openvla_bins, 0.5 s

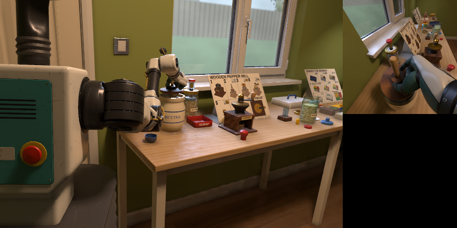R 5 -139 1311, -36 53 77, 86 -12 49, 23, tips 15 21 124, 15 72 125, 7 45 62, -10 43 56, -22 42 51. Base. Camera 461, 4 -96 -28

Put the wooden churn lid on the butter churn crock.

127 148 134 128 128 128 20 129 128 128 128 128 128 128 128 128 128 128 128 128 128 128 128 128 128
